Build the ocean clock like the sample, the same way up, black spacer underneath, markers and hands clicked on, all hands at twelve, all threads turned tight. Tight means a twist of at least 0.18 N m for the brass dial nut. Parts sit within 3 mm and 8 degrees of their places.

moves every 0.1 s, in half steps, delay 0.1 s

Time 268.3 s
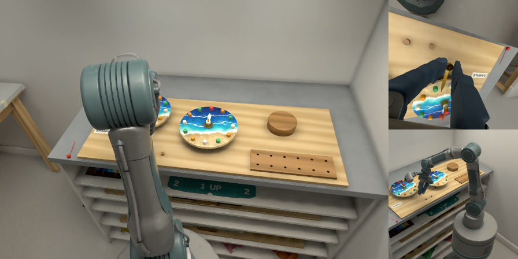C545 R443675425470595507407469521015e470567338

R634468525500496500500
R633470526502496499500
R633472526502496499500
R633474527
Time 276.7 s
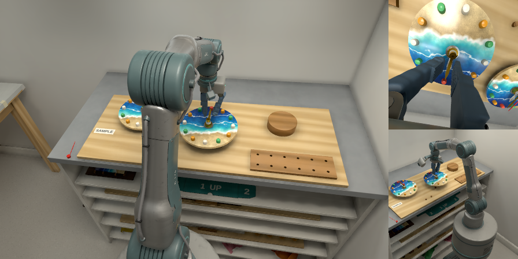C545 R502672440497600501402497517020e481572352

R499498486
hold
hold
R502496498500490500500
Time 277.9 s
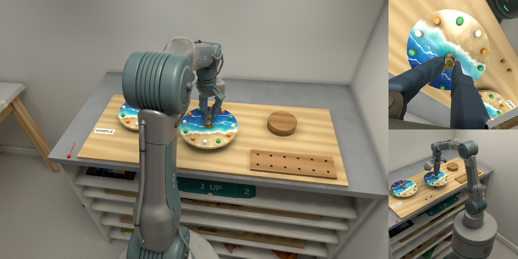C545 R502671436496600499407496465020e481571351

hold
hold
hold
R500498500500514500500
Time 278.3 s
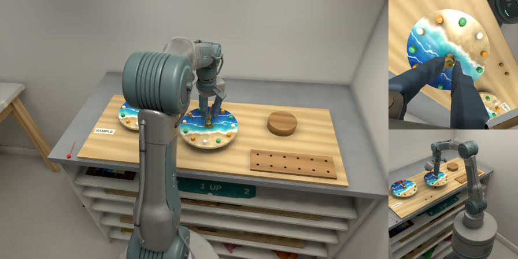C545 R502672436496600499408496462020e481571351

R499498502500532500500
R499498504501554498500
R499498504501570498500
R499496504500584500500
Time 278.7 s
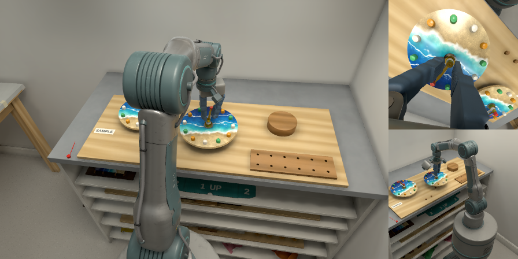C545 R502672437497600500400497498020e481571352

R500496504502592500500
R501498504502586500500
R501498502500570500500
R501498502500548500500
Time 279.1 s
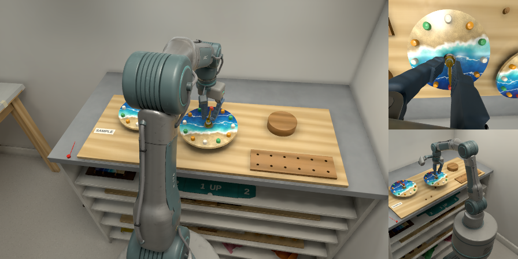C545 R502672438497600502417496556020e481571352

R501498502502530499500
R500498500502514499500
hold
hold
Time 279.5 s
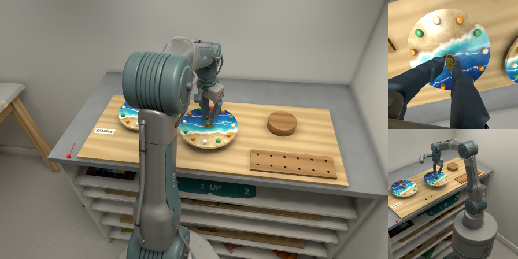C545 R503672438497600503426496567020e481571351

R499498496500486500500
R497498494500472500500
R495496494500452500500
R495496494500436500500
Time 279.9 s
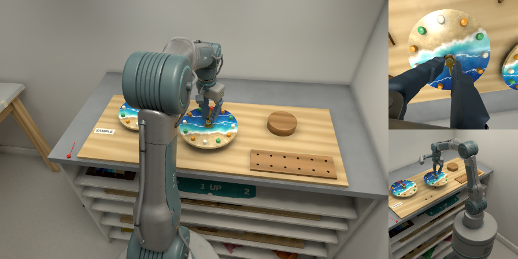C545 R502672438497600502414496551020e481571351

R498498492500422500500
R499498492498416501500
R500498492498412501500
R499498492500412500500
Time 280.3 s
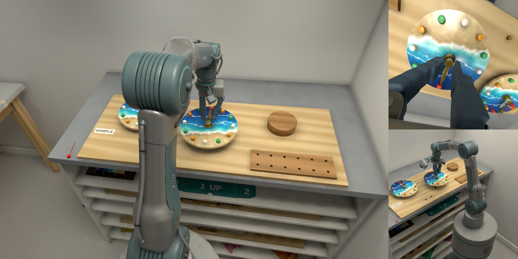C545 R502672437497600500400497492020e481571351

R501498490500412502500
R502496490500414502500
R505498493500422500500
R503498495500436500500
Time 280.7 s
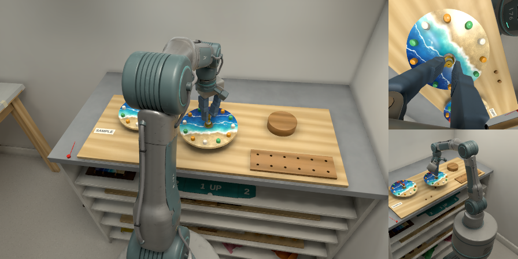C545 R502672435497600498424497435020e481571351

R501498496498456499500
R500498497499474499500
R499498498500488500500
hold
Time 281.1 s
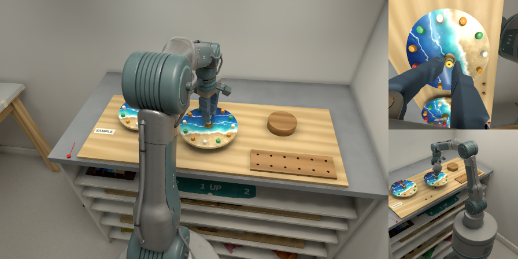C545 R503672435498600497441497419020e480571351

R500496497500500500500
hold
R500498497500502500500
R500498500500514500500
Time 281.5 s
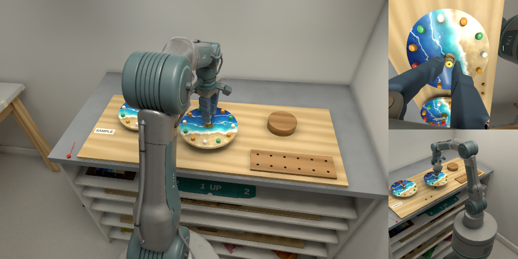C545 R503671435498600497441497419020e481571351

R500498500500530500500
R498498501500552500500
R497498503500570500500
R496498505501584498500
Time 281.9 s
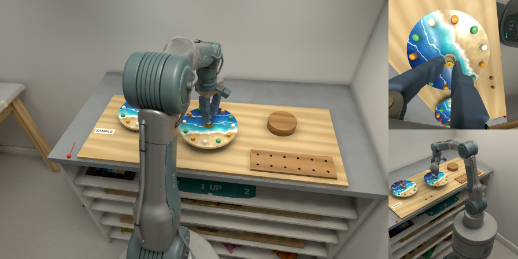C545 R503672436497600498416496445020e481571352

R497498505501590498500
R498498504501584498500
R499498504500572500500
R498498502502550500500
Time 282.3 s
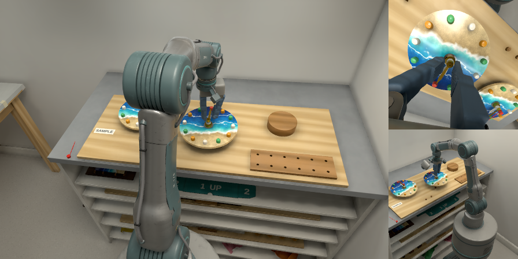C545 R502672437497600499400497503020e481572352

R500496500502530500500
R500496498500514500500
R500498498500504500500
hold
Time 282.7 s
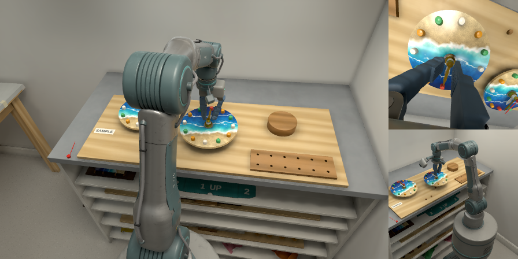C545 R502672437496600500402496518020e481571352

hold
R504500497
R507504497
R505508495
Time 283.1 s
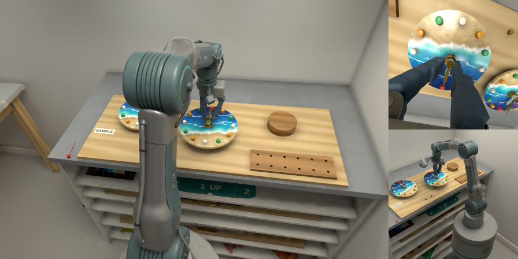C545 R503672437497600500402497517020e481571352

R501512496
R500518498
R500524498
R500524498
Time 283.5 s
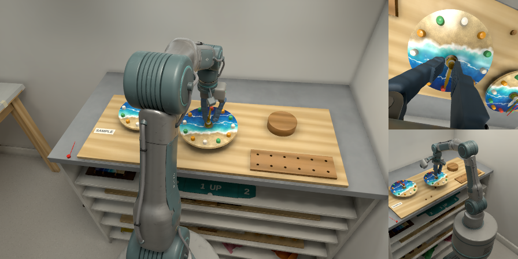C545 R503673437497600501402496517020e481572352

R500522498
R500512498
R500500498
R500490498
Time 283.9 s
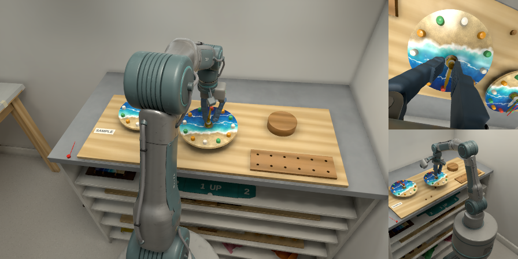C545 R503673437496600500402496517020e481572352

R500484498
R493480497
R489482498
R492490500
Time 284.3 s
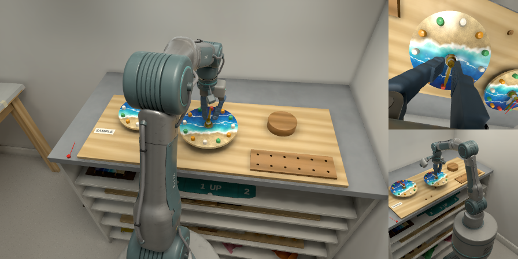C545 R502670437497600501402497517020e481571351

R496496499
hold
hold
R491484498502500502500
R477472496504500501497
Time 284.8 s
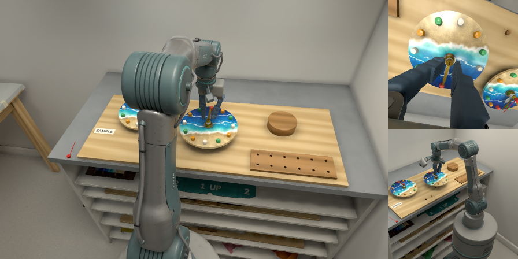C545 R502670437496600501402496517020e480571350

R445474490506498501500
R411488485505494503500
R387498483503492507500
R375502482504492509500
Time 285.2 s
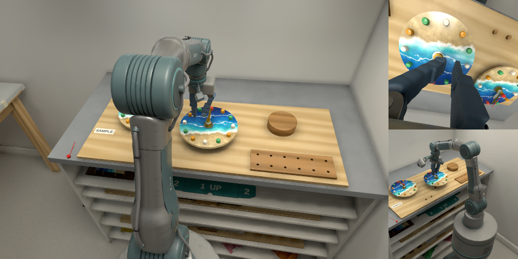C545 R488666435495600504401494514017e475568344

R371506480504492510500
R370510478504492511500
R371512479502494512500
R371512480502494512500
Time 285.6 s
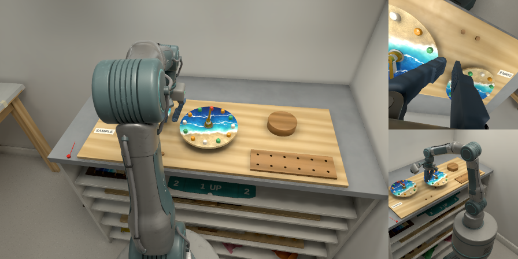C545 R460668431488599506401487509017e469567339

R369514481502494512500
R371516478500496514500
R371518478500496514500
R371518481500496514500
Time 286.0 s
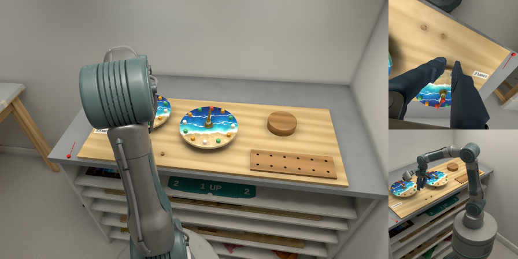C545 R433672427480598506402480505017e464567340

R371518480498496513500
R372520480498496513500
R372522481498496511500
R374522479498494511500
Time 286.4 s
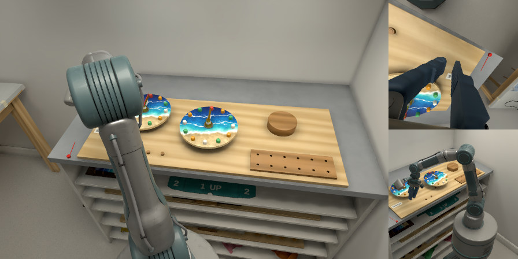C545 R405676423473596504404473502017e456570345

R374526479498494511500
R379528481498494511500
R393532483497496509500
R414534487497498507500
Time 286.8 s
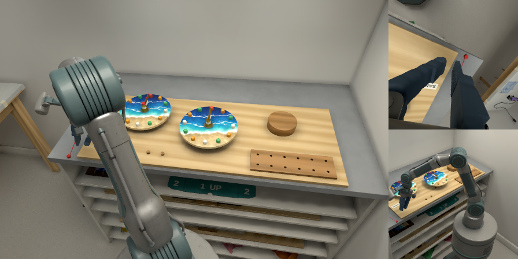C545 R379682419468595501405468499017e445574351

R448532493
R477524498498500502500
R496512499
hold
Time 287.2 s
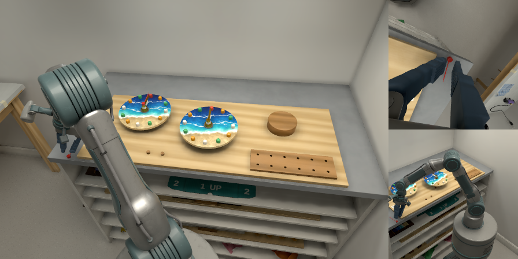C545 R369689418466594499406466499017e440577354

R502498498
hold
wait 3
R504498499
hold
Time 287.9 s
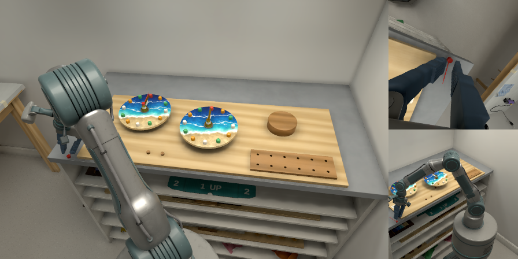C545 R369689418466594499406466499017e440577355

hold
R502496498
hold
R498500498
R490508500
R484514503
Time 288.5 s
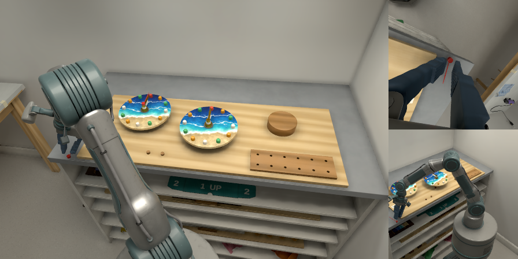C545 R368690418466594499406466499017e440578355

R486514502
R492520499
R498534498
R502534498
